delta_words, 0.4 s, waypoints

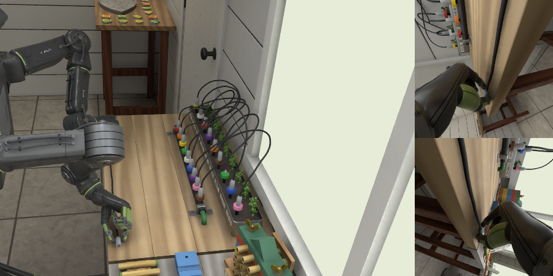R -165 924 937, 18 61 -77, 98 -1 21, 5, tips 15 33 125, 16 61 126, 6 43 75, -10 40 66, -21 39 60. L -286 924 1469, -16 62 77, -98 0 -21, 5, tips 14 -33 124, 15 -63 125, 6 -44 74, -10 -40 66, -21 -39 60. Base. Camera 936, 5 53 85, 100 -9 0

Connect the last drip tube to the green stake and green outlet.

R down 1 tipaway 0 close 5t501512496i502487496m500500498r500500498l500500498 L down 1 tipaway 0 close 5t501495498i501506498m500500500l500500499 B500500500
